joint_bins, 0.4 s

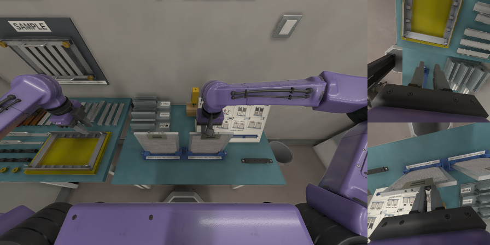R joints 122 37 64 119 -45 -87 99, 406 -96 988, 1 0 -100, 0 100 0, 15. L joints 127 91 63 117 -43 -124 -20, 402 415 1011, 0 0 -100, 100 0 0, 26. Torso joints 746. Base. Head 0 55. Camera 122 0 1451, 57 0 -82, 0 -100 0

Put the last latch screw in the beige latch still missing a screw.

140 155 129 140 140 109 123 40 128 128 128 129 129 127 129 70 128 128 128 128 128 128
